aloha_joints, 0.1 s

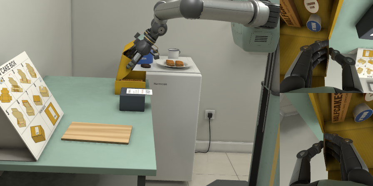R joints 97 29 -103 101 -68 -32 73, 660 -116 148, 60 -2 -80, 6 100 2, 0, tips 0 -13 144, 23 3 144, 0 3 145, -23 4 144. L joints 96 23 -101 98 -71 -32 76, 660 79 151, 60 3 -80, -5 100 -1, 0, tips 0 12 144, 23 -3 145, 0 -4 145, -23 -5 145. Torso joints 801. Base. Camera 588 1846 559, 1 -95 -30, -100 -2 4
[1.678, 0.397, -1.771, 1.710, -1.244, -0.557, 1.323, 0.00, 0.000, 0.012, 0.144, 0.023, -0.003, 0.145, 0.000, -0.004, 0.145, -0.023, -0.005, 0.145, 1.694, 0.498, -1.803, 1.766, -1.190, -0.553, 1.282, 0.00, 0.000, -0.013, 0.144, 0.023, 0.003, 0.144, 0.000, 0.003, 0.145, -0.023, 0.004, 0.144, 0.801, 0.000, 0.000, 0.000]

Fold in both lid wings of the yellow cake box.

[1.644, 0.412, -1.832, 1.827, -1.192, -0.789, 1.398, 0.00, 0.000, -0.002, 0.138, 0.023, 0.005, 0.141, 0.000, 0.002, 0.142, -0.023, -0.001, 0.143, 1.636, 0.530, -1.839, 1.886, -1.125, -0.811, 1.314, 0.00, 0.000, 0.000, 0.137, 0.023, -0.004, 0.141, 0.000, -0.003, 0.142, -0.023, 0.002, 0.143, 0.801, 0.000, 0.000, -0.001]
